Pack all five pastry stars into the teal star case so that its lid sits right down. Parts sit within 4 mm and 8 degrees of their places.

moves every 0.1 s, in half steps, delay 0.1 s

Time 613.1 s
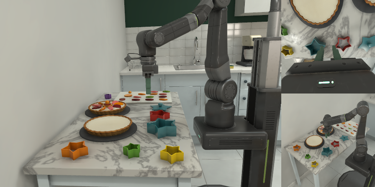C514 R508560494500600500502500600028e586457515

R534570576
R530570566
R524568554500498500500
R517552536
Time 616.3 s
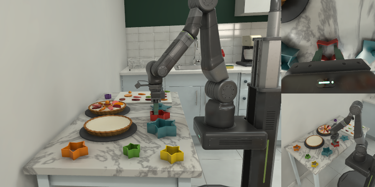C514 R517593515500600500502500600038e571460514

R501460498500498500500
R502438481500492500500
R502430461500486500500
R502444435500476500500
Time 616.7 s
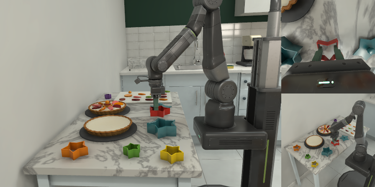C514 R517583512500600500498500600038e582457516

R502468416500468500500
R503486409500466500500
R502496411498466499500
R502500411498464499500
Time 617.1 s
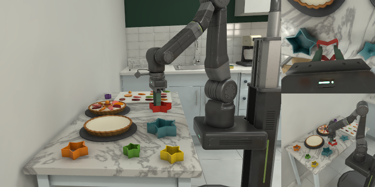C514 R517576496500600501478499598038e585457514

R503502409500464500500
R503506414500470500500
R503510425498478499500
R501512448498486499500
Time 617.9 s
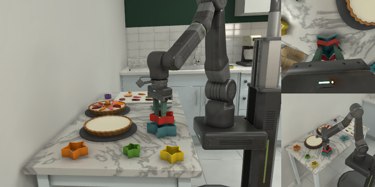C514 R518580469500600501449500586038e578460503

hold
hold
hold
R500498504
hold
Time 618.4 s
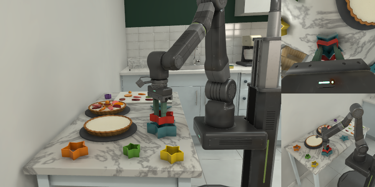C514 R518580469500600500449500586038e578460503

hold
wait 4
R501504498
R499508497
R500510500
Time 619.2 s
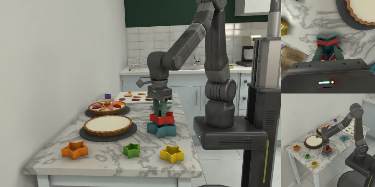C514 R518580469500600500449500586038e578460503

R500510500
R500516500
R502526501
R501538503
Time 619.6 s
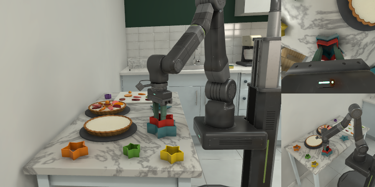C514 R518584469500600500449500586038e576460501

R499544502
R499532502
R502516501
hold
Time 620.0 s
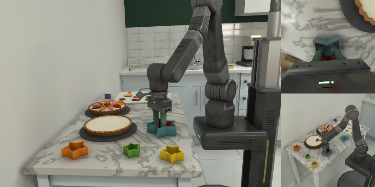C514 R517591469500600500449500586038e571463496

R502502501500500500490
R502502501500500500490
R502502501500500500490
hold
hold
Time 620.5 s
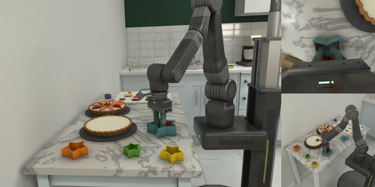C514 R518592469500600500449500586028e571463496

R499498502500500500503
hold
R502498501
hold
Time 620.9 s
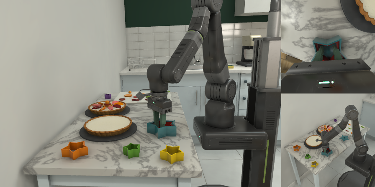C514 R518592469500600500449500586031e571463496

hold
hold
R499478502
R499454502
R499428502
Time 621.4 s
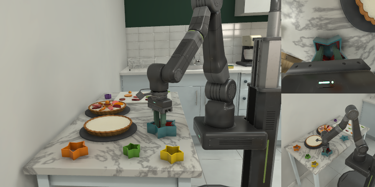C514 R518590468500600500449500586031e572462497

R493414497500500500489
R461430480500496500500
R425462462500490500500
R407486452500486500500
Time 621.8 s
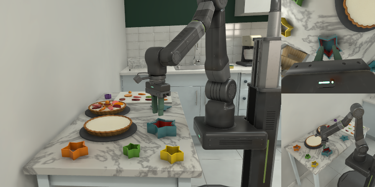C514 R512573465500600500447500585020e575461501

R406496451500484500500
R406498451500482500500
R406500451499480502500
R407500454499480502500
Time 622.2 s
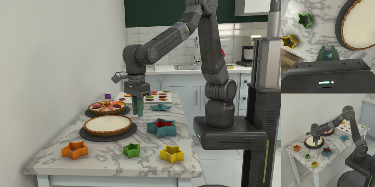C514 R493572456501600501438500578020e563466493

R408498455499480502500
R407498452499480502500
R407500452500480500500
R407500454500480500500
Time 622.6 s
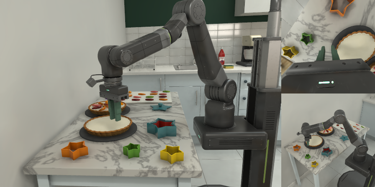C514 R472572445500600500426500568020e548477483

R407500454497482501500
R409502453497482501500
R413510455499484502500
R427530463499486502500
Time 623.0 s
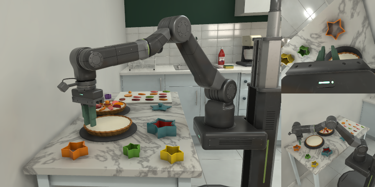C514 R448573433501600500416501555020e528500471

R448548475499490502500
R473544486499494502500
R491530496
R500514500
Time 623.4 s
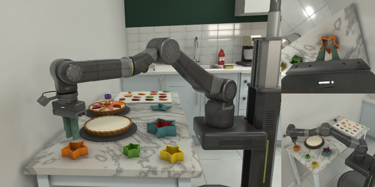C514 R439582428501600501413500549020e522512467

hold
hold
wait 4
R504496502
hold
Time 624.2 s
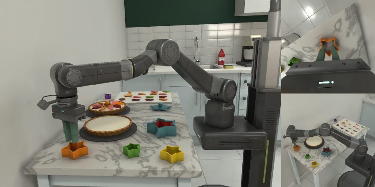C514 R438584428500600500413500549020e521512467

hold
hold
R501514503
R499530502
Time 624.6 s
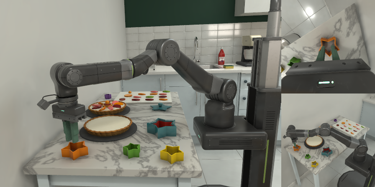C514 R439584427500600500413500549020e522512467

R500536500
R502532501
R504522502
R501512503499500502512
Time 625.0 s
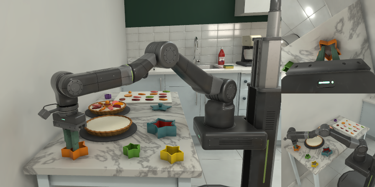C514 R438592427500600500413500549020e521514466

hold
R502498501500500500500
R502498501
hold
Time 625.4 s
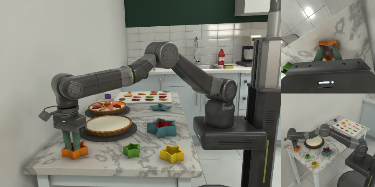C514 R438593427500600500413500549030e521515466

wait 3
R504478502
R506454505
R523432512500504500500
R544426524500508500500
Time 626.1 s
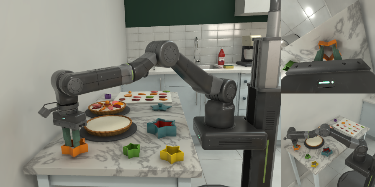C514 R439588427500600500413500549029e521513467

R571442538500512500500
R589468546500514500500
R596486549500516500500
R598494550500518500500
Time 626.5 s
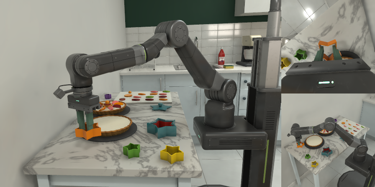C514 R455577436500600500418500558029e537488476

R599498553500520500500
R599498553501522498500
R597498552501522498500
R598498550501520498500
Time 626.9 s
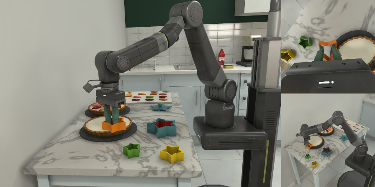C514 R476576447500600500428500570029e552474485

R598498550500520500500
R597498552500520500500
R597498552501518498500
R596498549501516498500
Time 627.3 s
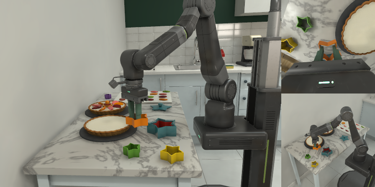C514 R495576457499600500439500579029e564466493

R589502546500514500500
R577508543500512500500
R552514530
R530516516501502498500
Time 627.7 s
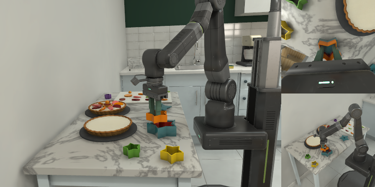C514 R515577467499600500448500585029e577460502

R513510506
hold
hold
hold
hold
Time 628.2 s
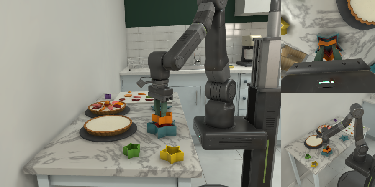C514 R519580469500600500449500586029e579459503

R499500502
hold
R499500502
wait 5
R499506502
R499514502
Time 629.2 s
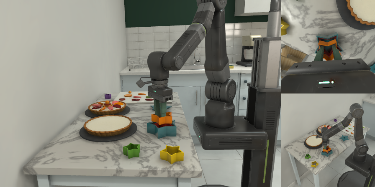C514 R518580469500600500449500586029e578460503

R501516503
R502518501
R502520501
R500524500
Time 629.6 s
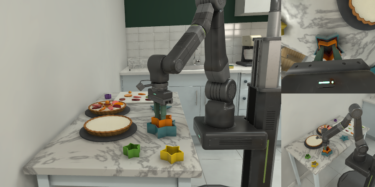C514 R518583469500600500449500586029e576460501

R499530502
R501532503
R501522503
R502512501
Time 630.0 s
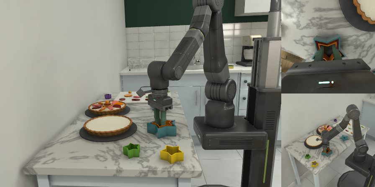C514 R518590469500600501449500586029e572462497

hold
R500502500500500500490
R500502500500500500490
R500502500500500500490
hold
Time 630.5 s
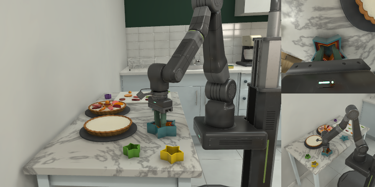C514 R518591469500600501449500586029e571462496

hold
R501498503497500501503
R501498503
R502498501500500500500
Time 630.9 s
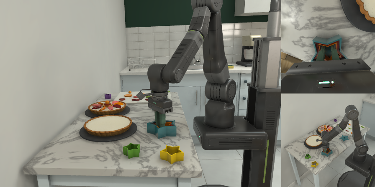C514 R518592469500600500448500586019e571463496

hold
hold
hold
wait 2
R501482503
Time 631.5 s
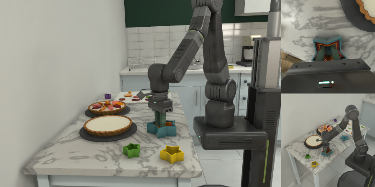C514 R518592469500600500448500586022e571463496

R500460500
R501436494
R504424482500500500489
R505442450500496500500
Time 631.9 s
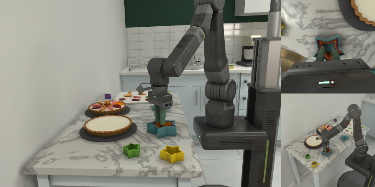C514 R518584468500600500449500586022e576460501

R505470419500492500500
R506490402500490500500
R507496400500488500500
R507498400498488499500
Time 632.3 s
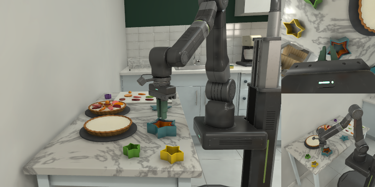C514 R519575449500600500443499582011e577462494

R507500400498488499500
R506504402498488499500
R506508407500488500500
R506522422500490500500
